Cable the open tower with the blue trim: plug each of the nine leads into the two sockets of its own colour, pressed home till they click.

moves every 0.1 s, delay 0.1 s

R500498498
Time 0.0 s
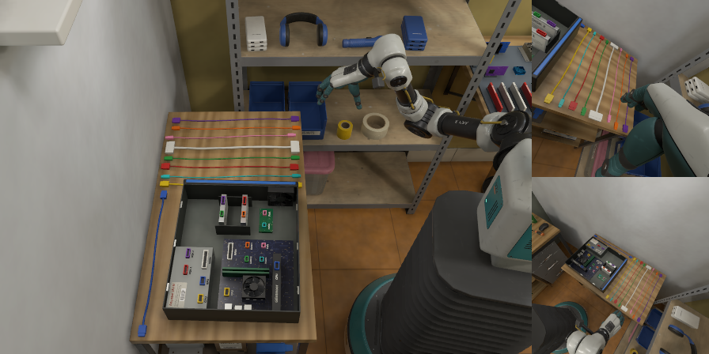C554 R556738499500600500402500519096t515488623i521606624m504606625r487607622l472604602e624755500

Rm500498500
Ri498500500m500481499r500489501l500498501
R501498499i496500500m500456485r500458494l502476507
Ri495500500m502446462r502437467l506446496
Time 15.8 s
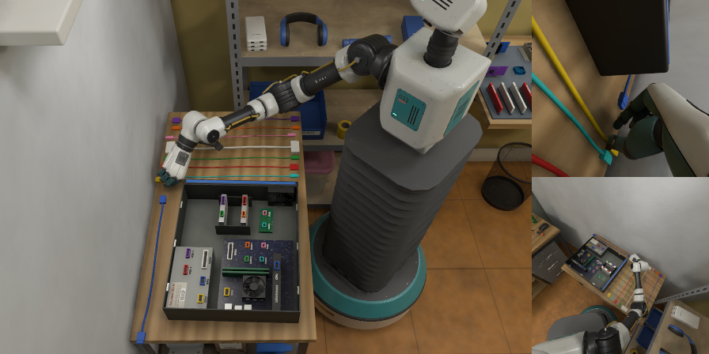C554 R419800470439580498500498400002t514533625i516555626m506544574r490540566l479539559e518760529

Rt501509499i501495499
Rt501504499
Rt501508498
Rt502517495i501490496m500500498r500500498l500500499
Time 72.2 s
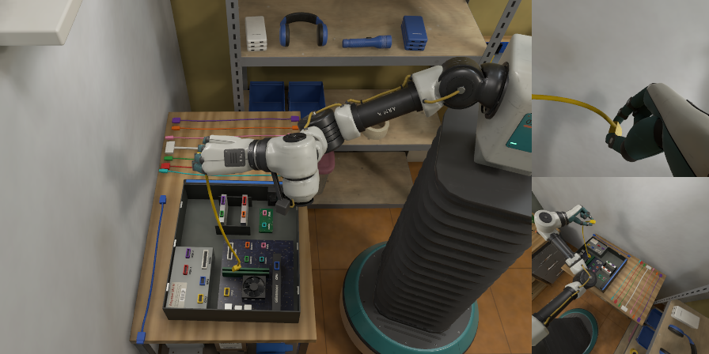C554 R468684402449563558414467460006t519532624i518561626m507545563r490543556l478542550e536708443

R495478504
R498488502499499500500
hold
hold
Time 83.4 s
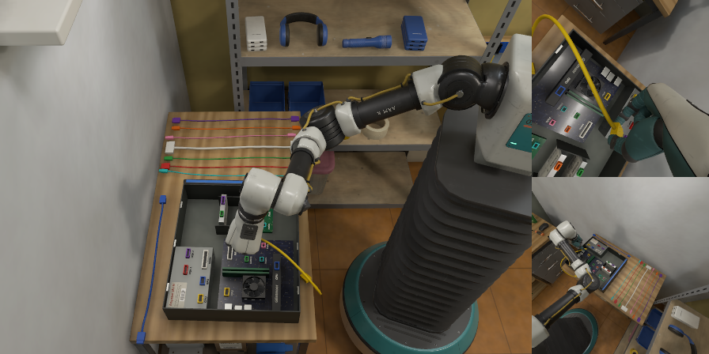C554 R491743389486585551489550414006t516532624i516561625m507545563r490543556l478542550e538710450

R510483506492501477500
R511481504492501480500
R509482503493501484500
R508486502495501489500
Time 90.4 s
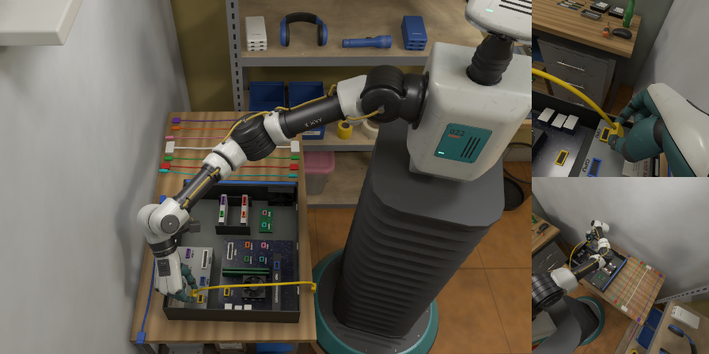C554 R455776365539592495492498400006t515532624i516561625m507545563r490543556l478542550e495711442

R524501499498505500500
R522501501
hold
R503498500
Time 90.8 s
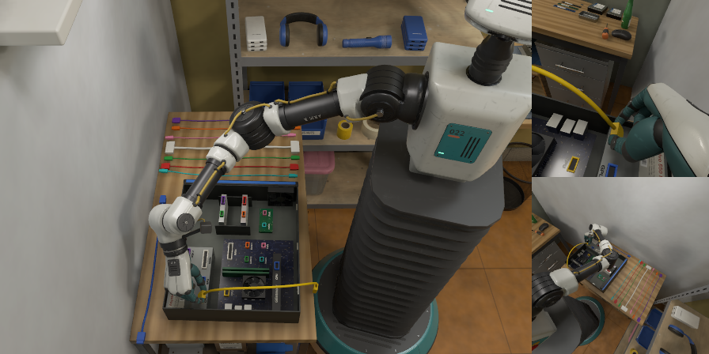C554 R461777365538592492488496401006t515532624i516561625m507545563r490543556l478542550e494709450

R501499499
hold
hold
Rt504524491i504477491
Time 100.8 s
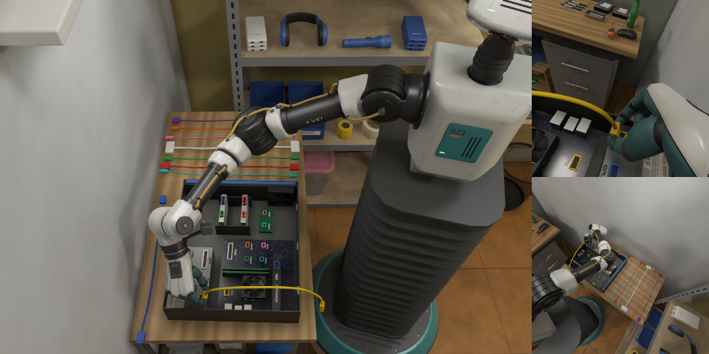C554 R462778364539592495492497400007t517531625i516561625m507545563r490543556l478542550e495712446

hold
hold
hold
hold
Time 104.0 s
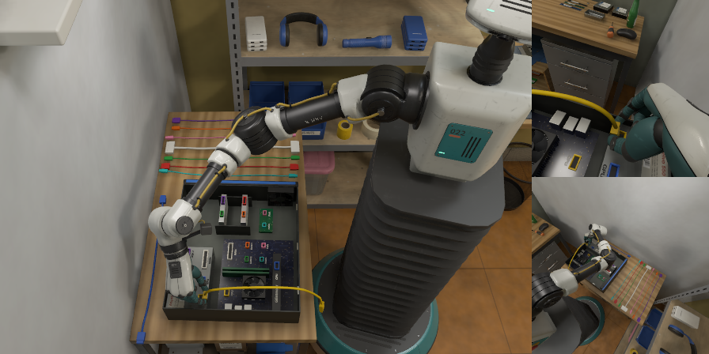C554 R461778364539592495492498400007t515531624i516562626m507544565r490542558l478541553e495712447

Rt499511497i501489497l500501499
R500499500m500501498r500501498l500501499
hold
Rl500500499
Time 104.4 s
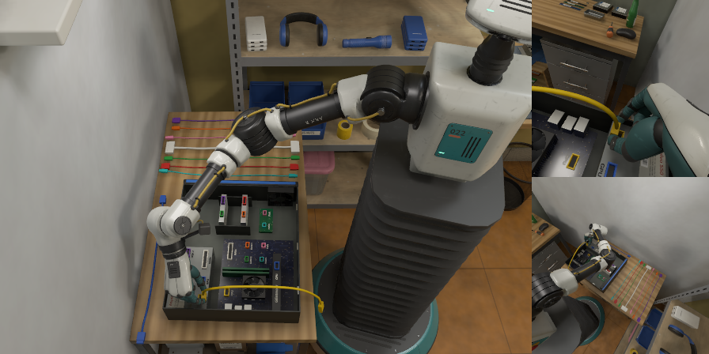C554 R461778364539592495492498400007t515532624i516562626m507545564r490543557l478542552e495712446

hold
hold
hold
Rt500518494i502482494m500499501r500499501l501500501
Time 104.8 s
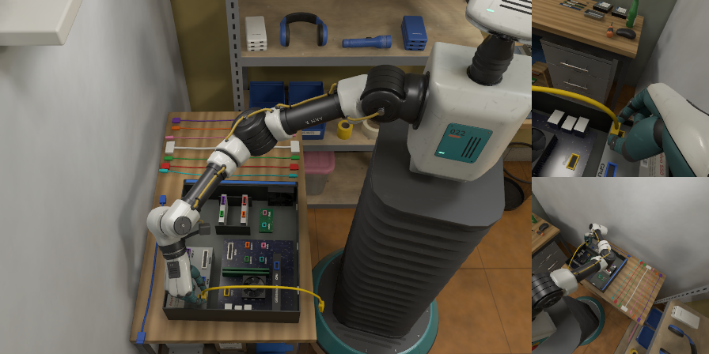C554 R461778364539592495492498400007t515532624i516562626m507545563r490543556l478542551e495712446

Rt502528489i505473488
Rt502531487i505470486
Rt503531487i506470486m500500499r499501499
R503498500l500500499
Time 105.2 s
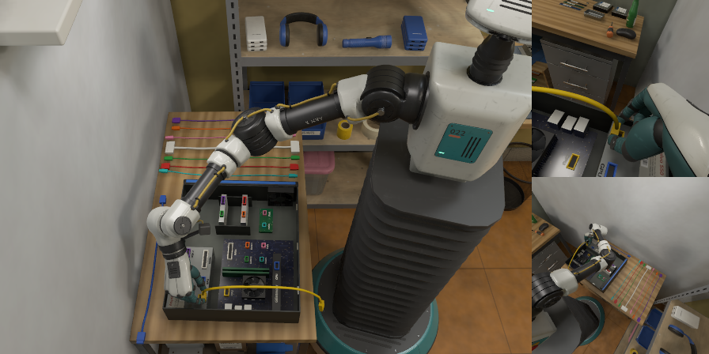C554 R461778364539592495492498400005t515532624i516561626m507544564r490542557l479542552e495712446

R506496500
R505493500
R504490500
R503492500
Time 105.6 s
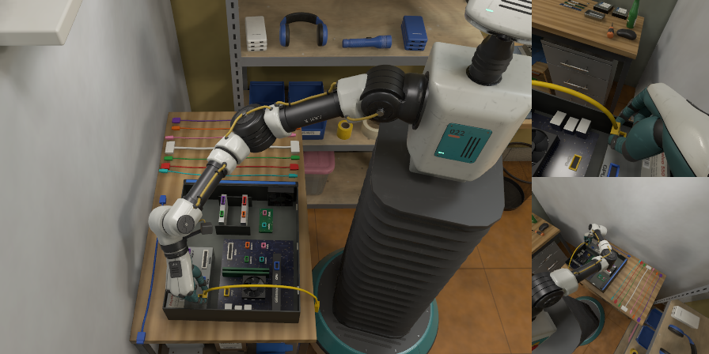C554 R462777364538592495492498400005t515532624i515561626m507545563r489543556l478542551e495710448

hold
hold
hold
hold
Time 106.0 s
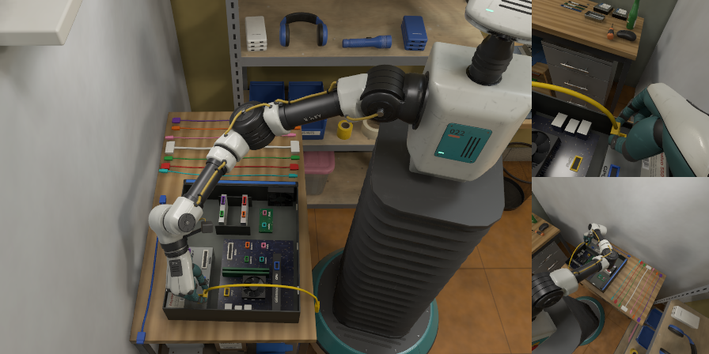C554 R462776364538592495492498400005t514532624i515561626m507545563r489543556l478542551e494709449

hold
hold
hold
hold
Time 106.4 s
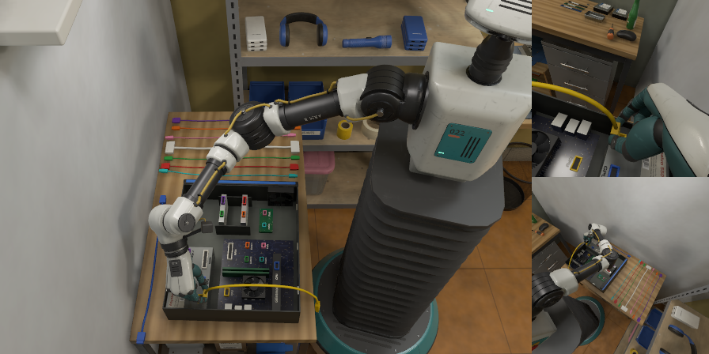C554 R462776364539592495492498400005t514532624i515561626m507545563r489543556l478542551e494709449

hold
hold
R497500501
R493502501499500500500
hold
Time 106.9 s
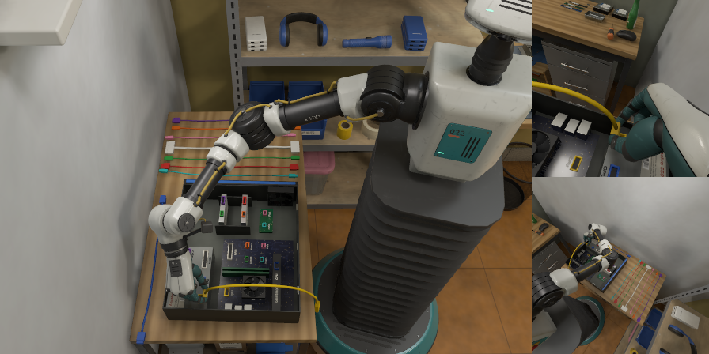C554 R462776365538592495492498400005t514532624i515561626m507545563r489543556l478542551e494709448

hold
R501498501
R501498501
hold
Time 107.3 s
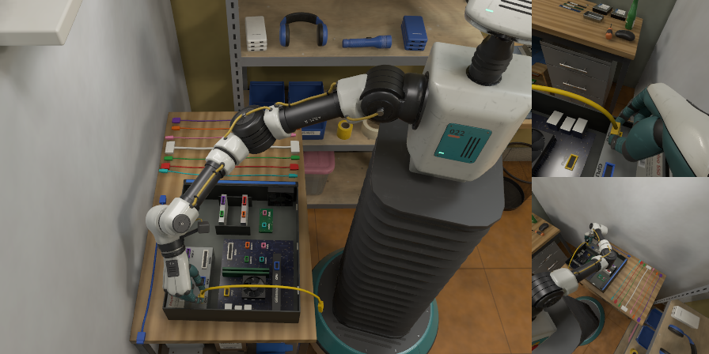C554 R460777365539592494492497400005t514532624i515561626m507545563r489543556l478542551e495710447

hold
R501499500
R501500501499501500500
R501501501
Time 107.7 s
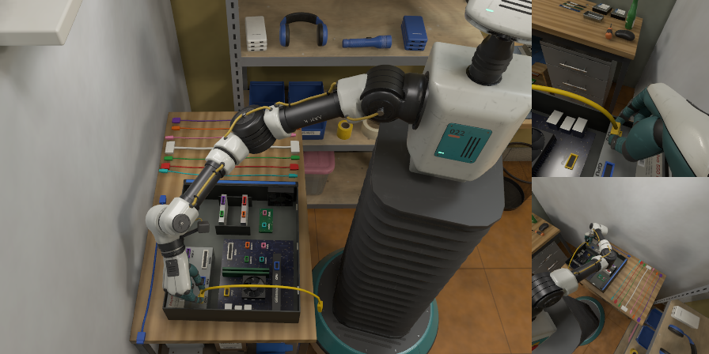C554 R460777365539592494492497400005t514532624i515561626m507545563r489543556l478542551e495710447

R501502501
R501503500
R501504500
R500504500
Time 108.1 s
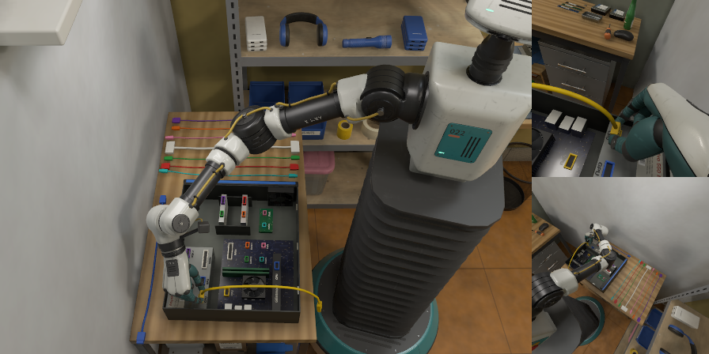C554 R460778365538592492491496401005t515533624i515561626m507545563r489543556l478542551e495711447

R498503501
R496503501
R496504501
hold
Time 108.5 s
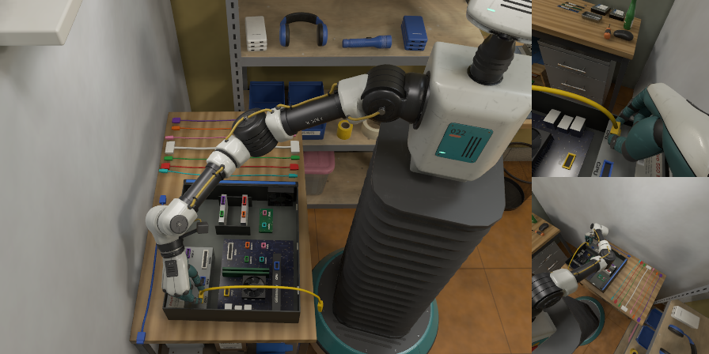C554 R459779365539592492491495400005t516533624i515561626m507545563r489543556l478542551e495712445

hold
hold
hold
hold
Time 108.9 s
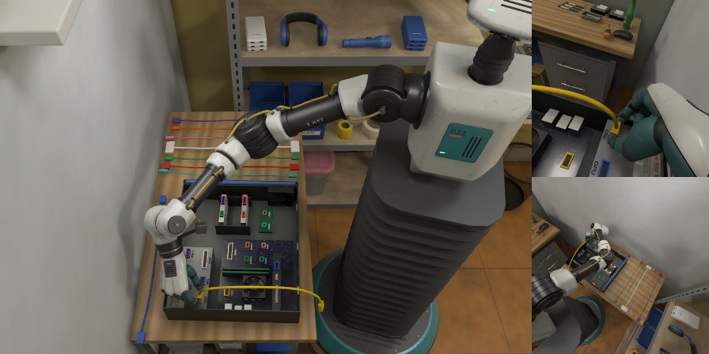C554 R458779365539592492491495400005t516533624i515561626m507545563r489543556l478542551e496712444

hold
hold
hold
hold
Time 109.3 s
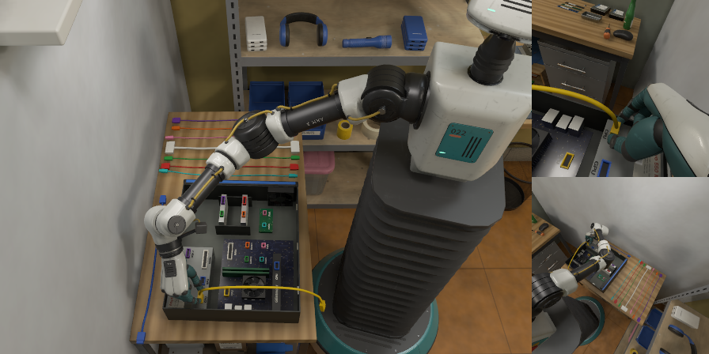C554 R458779365539592492491495400005t516533624i515561626m507545563r489543556l478542551e496712444

hold
hold
hold
hold
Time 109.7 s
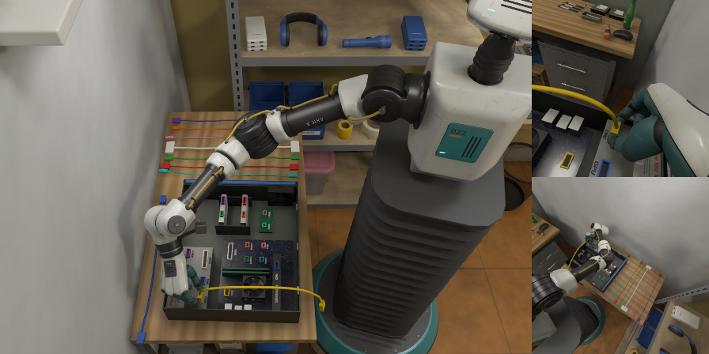C554 R458779365539592492491495400005t516533624i515561626m507545563r489543556l478542551e496712444

hold
hold
hold
hold
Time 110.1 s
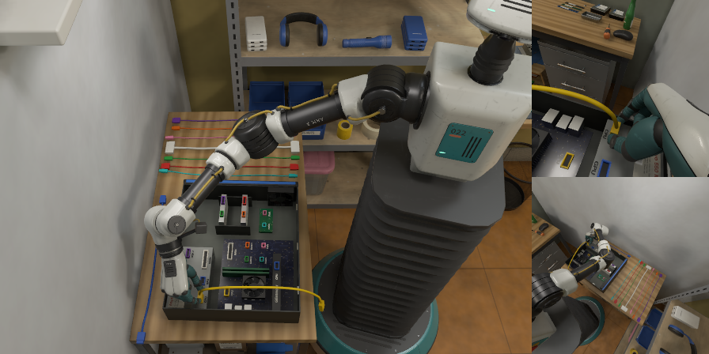C554 R458779365539592492491495400005t516533624i515561626m507545563r489543556l478542551e496712444

R500505501
R500507501t502536482i507465481
R500509502500500501500t502537481i507464480
R500511502i507463480
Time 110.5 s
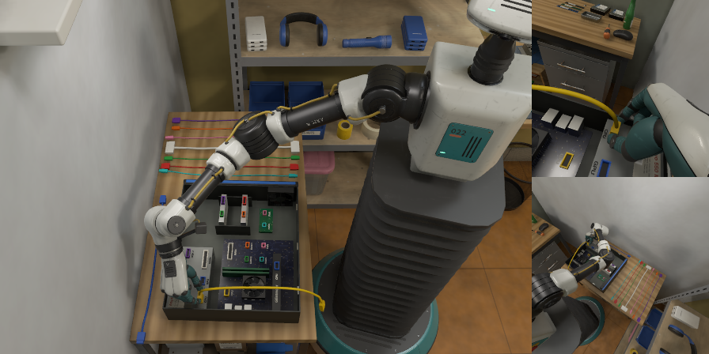C554 R458779365539592492491495400005t517533624i516561626m507545563r489543556l478542551e496713443

R500512502500500500500
R501512501500500500500t503536482i507463479
R501512501
R501513502
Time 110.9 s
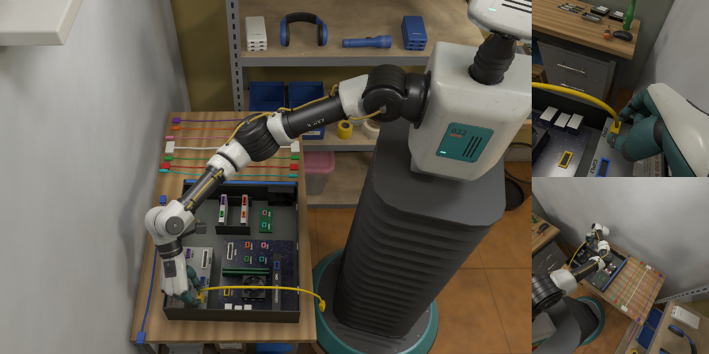C554 R458780365539592491492493401004t517533624i516561625m507545563r489543556l478542551e496714442

R501514502
hold
hold
R501508502
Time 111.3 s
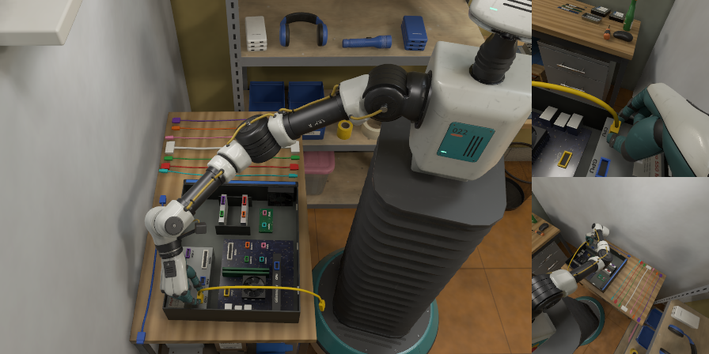C554 R458780365539592491492493401004t518533624i516561625m507545563r489543556l478542551e496714441

R501503502
R502500501
R502497501t502528488i505471487
Rt501510497i502489497
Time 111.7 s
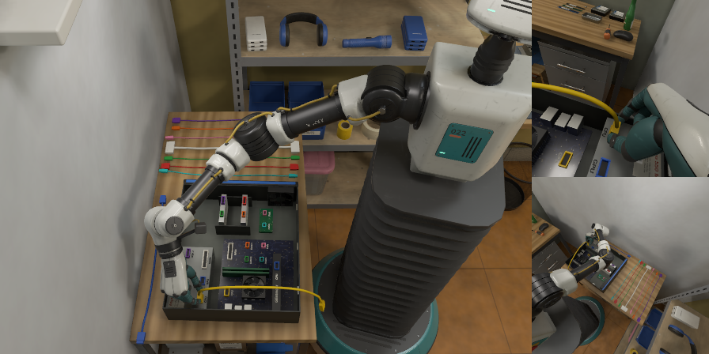C554 R458780365539592491492494401005t517533624i516561625m507545563r489543556l478542551e496713443

Rt501499500i500501500
R501498501t501497500i500503500
Rt501495500i500504500
Rt499493500i500505499m500499505r500498503l500499504
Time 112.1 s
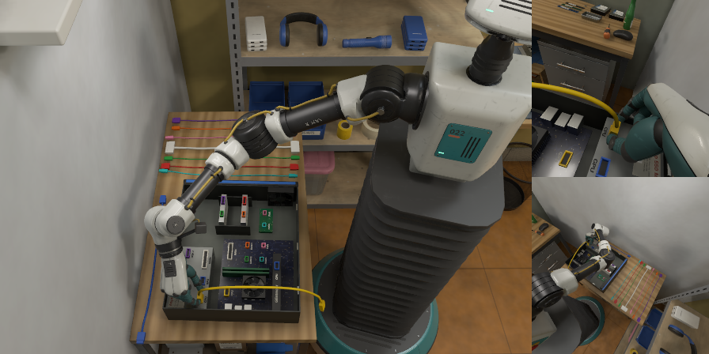C554 R458780365539592492492494401009t518531624i516565626m507545563r489543556l478542551e496713444

Rt498495500i499504499m500498507r500499503l500499503
Rt498498500i499501499m499499507r500498506l501498506
R502497500i499499500m499500506r500499504l501499503
R502494500m500500502l500500503
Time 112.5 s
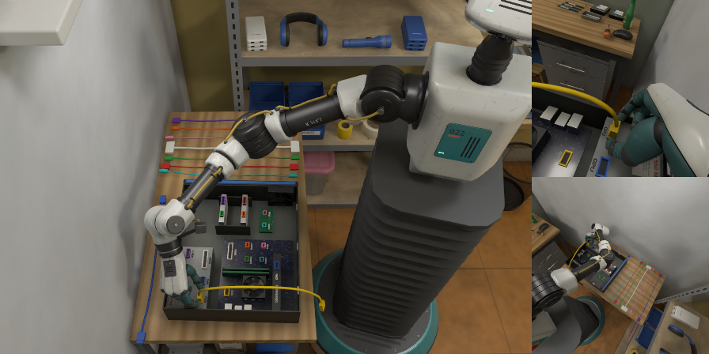C554 R458780365538592492492494401015t516525624i515569625m506543570r490541561l478540556e496712444

R502491500t499500500m500500502r500500502l500500502
R501486500m500501502
R500481500r500500502
R496471501r500500502l501500501
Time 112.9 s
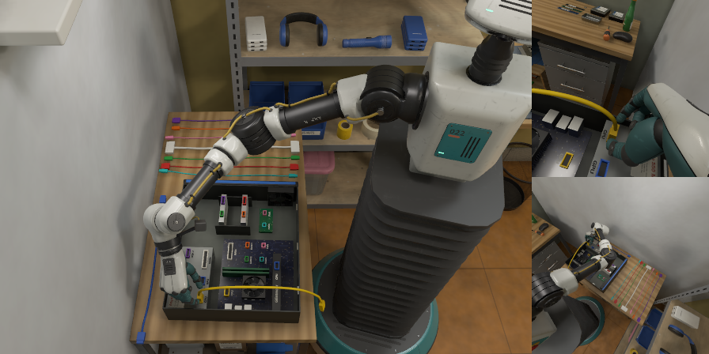C554 R457776365538592492492495401015t515525624i515568625m506543573r490541564l478539558e495710446

R493463501499500500500m500500501
R490459500
R490462500r500499501
R494475500
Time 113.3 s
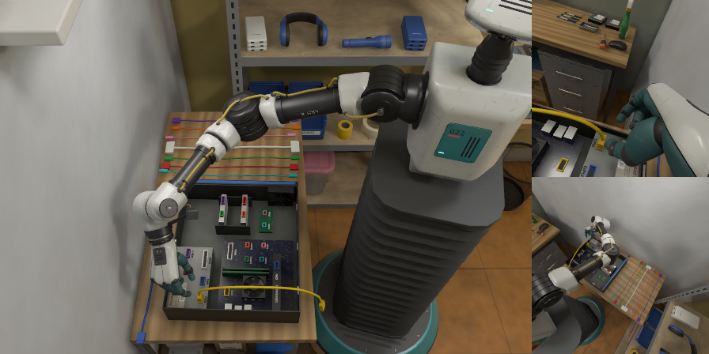C554 R454762365538592491492494401015t515525624i515568625m506543574r490541565l479539559e490701449

R499488500
hold
hold
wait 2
R508498493501501499500t500502500i500497500
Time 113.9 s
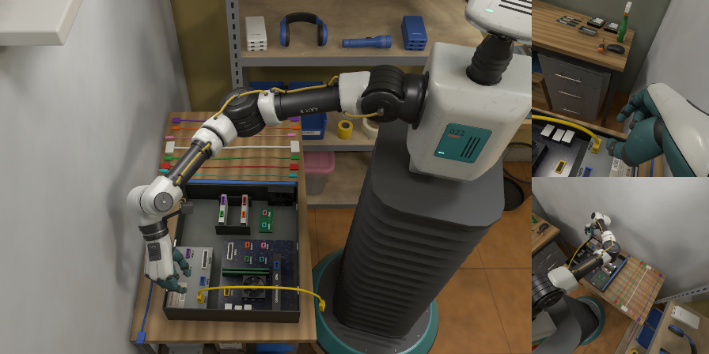C554 R453758365539592491492494401015t515525624i515568625m506543574r490540566l479539559e489697449

R516498485502502498500t501514496i502486496m500500498r500501498l500500499
R527495473503503497500t500503499i500496499m500501500r500501500l500499500
R535491465503505497500t501515496i502486496m500500498r500500498l500500499
R540484457502507497500t499496502i499505502m500500501r500500501l500500501
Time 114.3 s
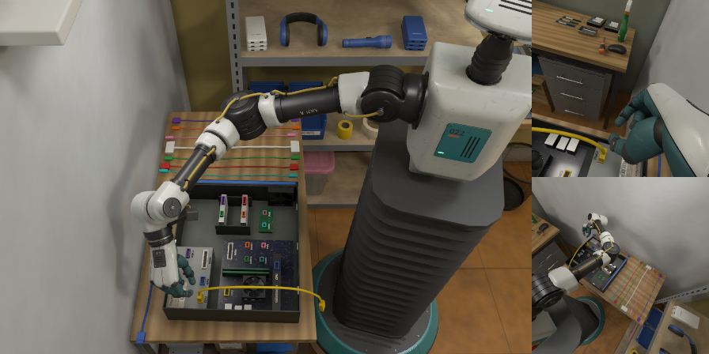C554 R458758360541591492489497401002t516534622i516559623m506543573r490541565l478539559e490700448

R542477454499508498500t501505499i501495499m499500500r500500499l501500500
R542470454497509498500t499492503i498509503m500500502r500500501l501500501
R541464456494510498500i499506502m500500501
R539459460492511497500
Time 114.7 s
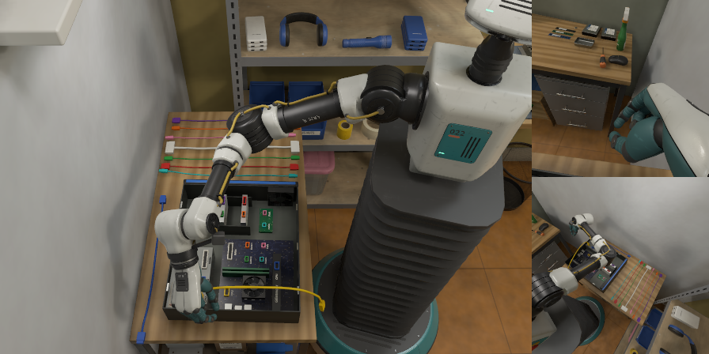C554 R475749341543590488479497402000t516535623i516558624m506543573r490540565l479539559e493708444

R538455464490511496500
R538450468488510496500
R537449473487510495500
R534449479487509495500
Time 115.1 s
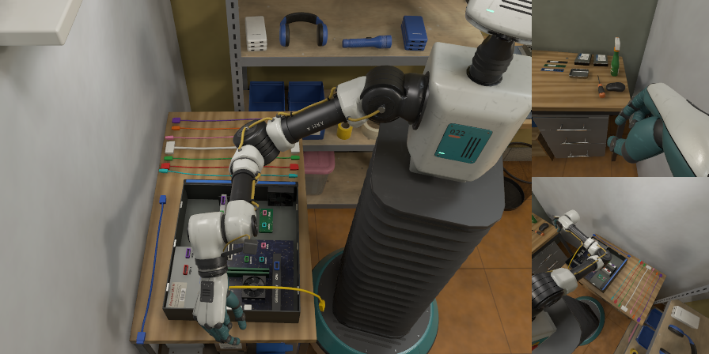C554 R490732326544585470464486408009t515529625i515564626m506543574r490540566l479539559e497716438

R530452484488508494500
R523461489490506495500
R516472493492504496500
R509485497
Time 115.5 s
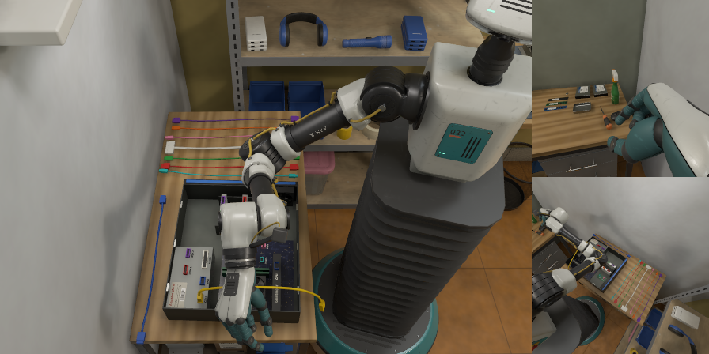C554 R502712318545575452452475416009t515529625i515564626m506543574r490540566l479539559e501721433

hold
R502498500
hold
B500500499
B503505492
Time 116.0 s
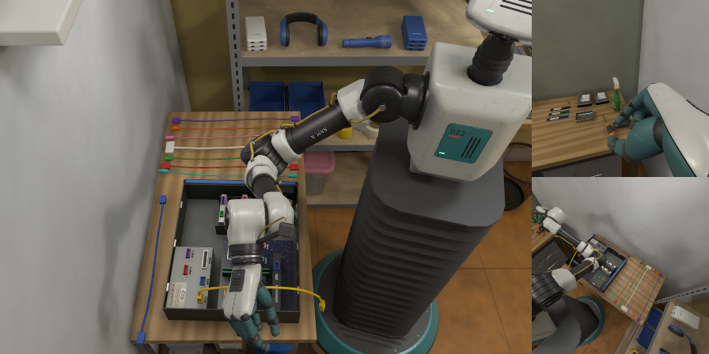C554 R504709317546572448451472417009t515529625i515564626m506543574r490540566l479539559e501721432

B508515479
B515527464
B521536450
B526544438
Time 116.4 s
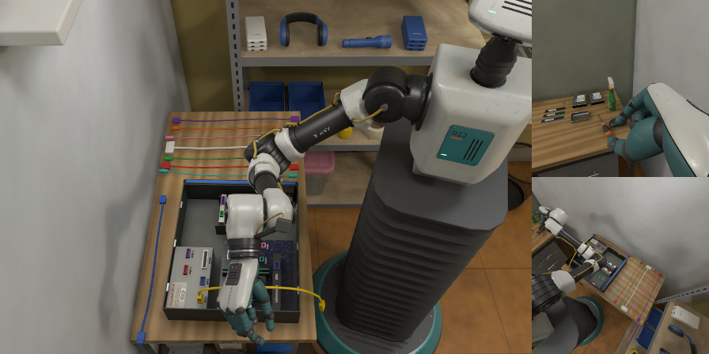C554 R502709320543572446446472420009t515529625i515564626m506543574r490540566l479539559e507722434

B530550430
R499500497500500500500 B532553426
B533553424
B532551425
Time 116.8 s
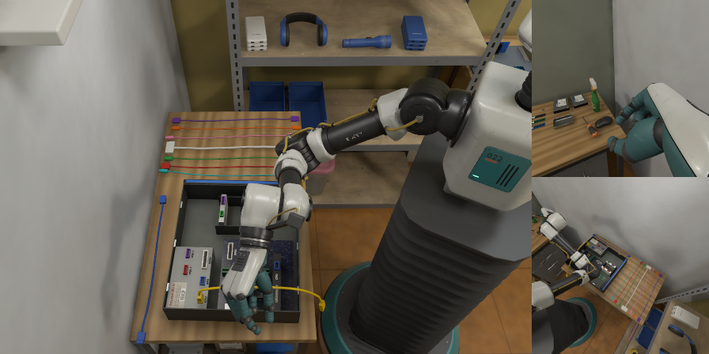C554 R500708325532572439432472432009t515529625i515564626m506543574r490540566l479539559e525722437

B530547431
B525542441
B520534453
B513523467
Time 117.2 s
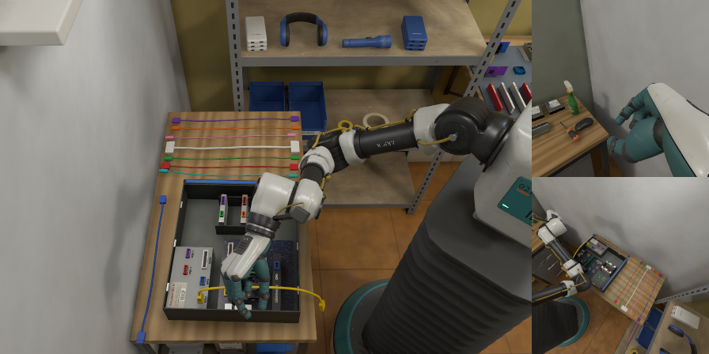C554 R497709331519572434420472447009t515529625i515564626m506543574r490540566l479539559e544721437

B507512482
hold
hold
hold
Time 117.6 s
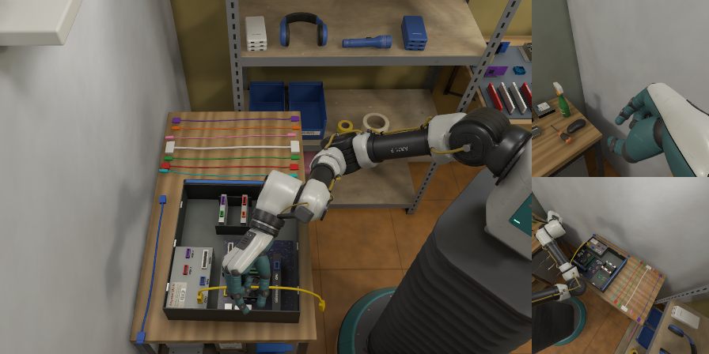C554 R496709333515572433417472452009t515529625i515564626m506543574r490540566l479539559e550720437

hold
hold
hold
hold
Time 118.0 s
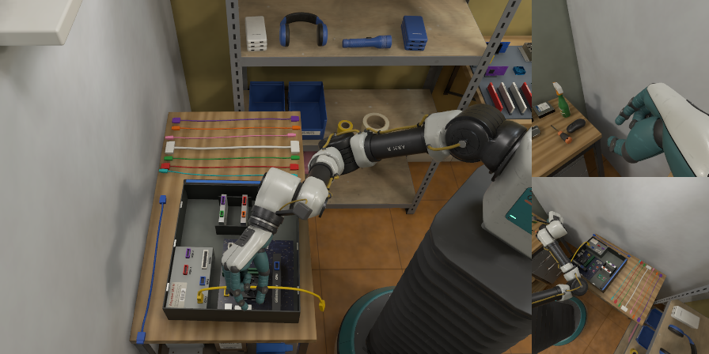C554 R496709334515572432417472452009t515529625i515564626m506543574r490540566l479539559e550721436

hold
hold
hold
R504508501501502498500
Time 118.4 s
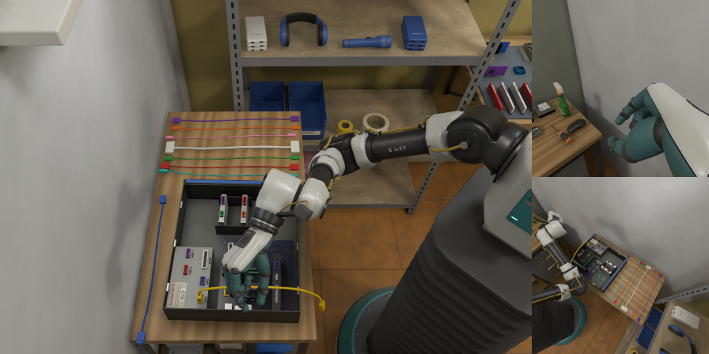C554 R496709334515572432417472452009t515529625i515564626m506543574r490540566l479539559e550721436

R506519503501505495500
R510534507502508491500
R513543512503510489500
R517551517503513487500
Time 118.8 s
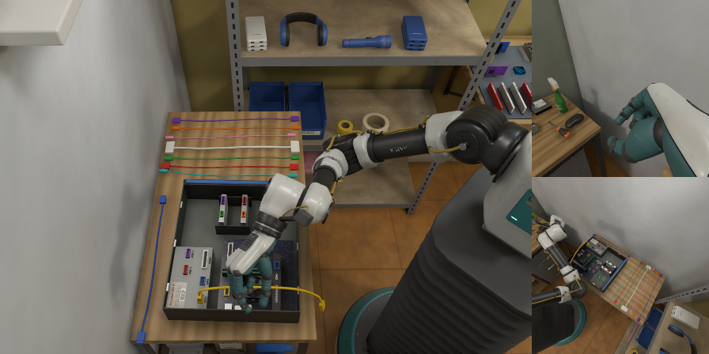C554 R498717335516572433412479457009t515529625i515564626m506543574r490540566l479539559e553724438

R520554521503515487500
R525555524504516486500
R527553527504517487500
R530549530503517488500
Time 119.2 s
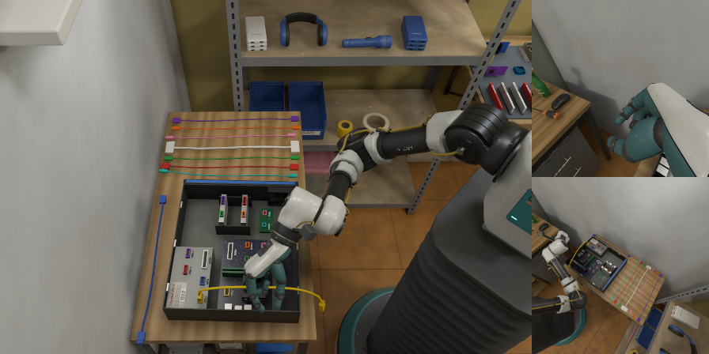C554 R505739344515573433403498475009t515529625i515564626m506543574r490540566l479539559e566730447

R532546533503517488500
R535542536502518489500
R536539539502519490500
R538533541502519491500
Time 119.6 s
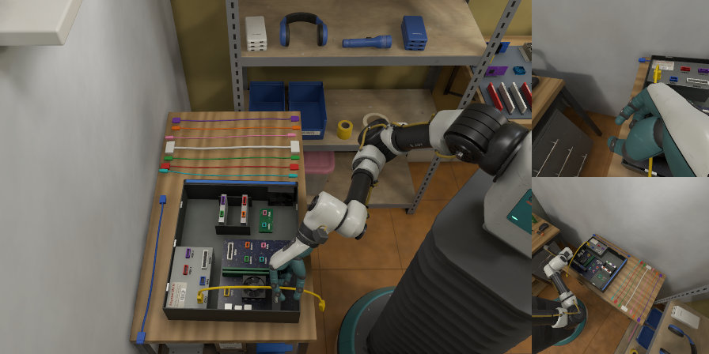C554 R518758358511573432401515501009t515529625i515564626m506543574r490540566l479539559e582731457

R539529541502519492500
R534527533502516494500
R527526522501512496500
R517522507501507497500
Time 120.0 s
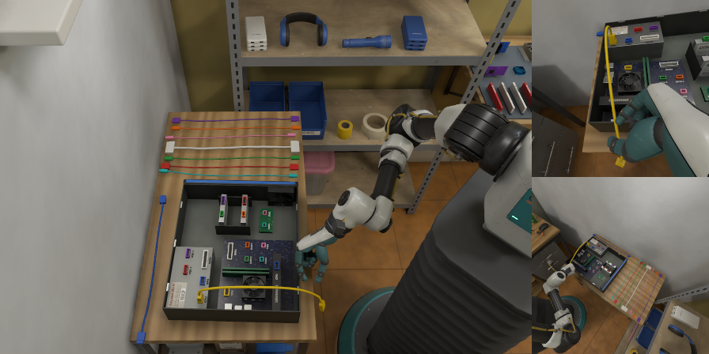C554 R532771375501574433407525526009t515529625i515564626m506543574r490540566l479539559e602728467

R508517496
R502509493
hold
hold
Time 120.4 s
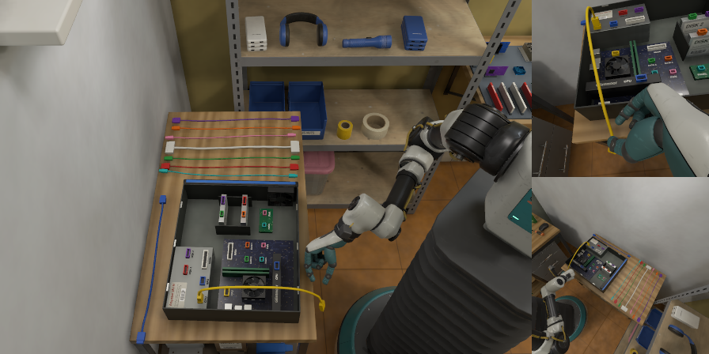C554 R537779377499574433409527532009t515529625i515564626m506543574r490540566l479539559e615734460

hold
hold
hold
R500500497
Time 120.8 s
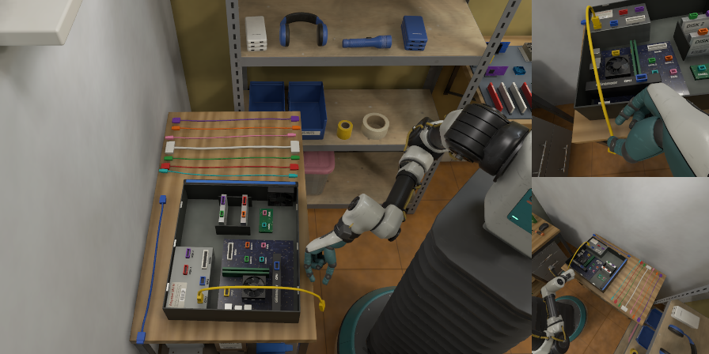C554 R537779377499574433409527532009t515529625i515564626m506543574r490540566l479539559e615734461

hold
R499500497
hold
hold
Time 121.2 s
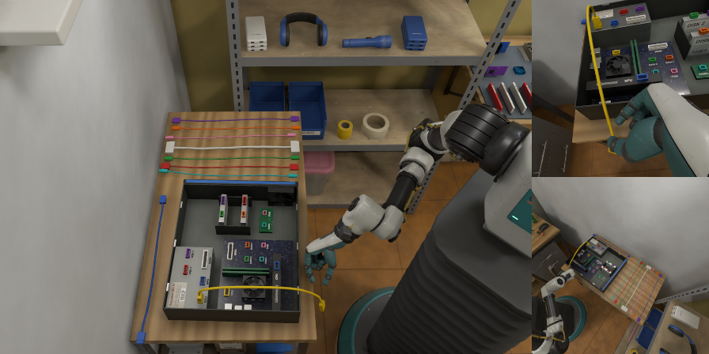C554 R537779376499574433409527532009t515529625i515564626m506543574r490540566l479539559e615735460

hold
R505506504
R510514509
R513518511
R511516510
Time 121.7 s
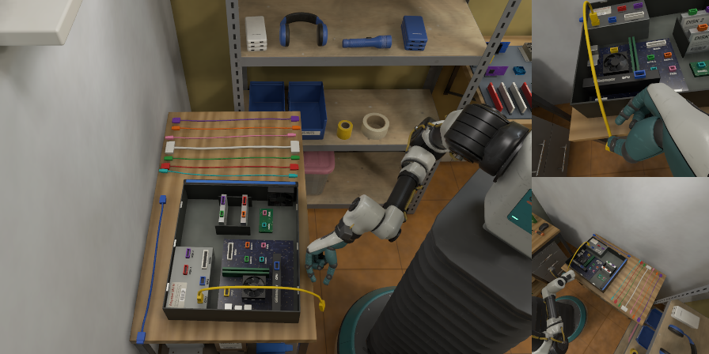C554 R538782378499574433409527532009t515529625i515564626m506543574r490540566l479539559e617734461

R507510506
R502503501
hold
hold
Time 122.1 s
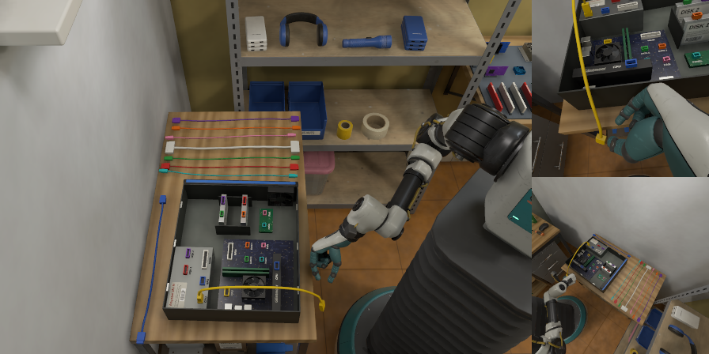C554 R542787381499574433409527532009t515529625i515564626m506543574r490540566l479539559e621732462

R505501504501504497500t501495500i500505500
R510502510502509494500
R517503518504515491500
R522503524505519489500t500499500
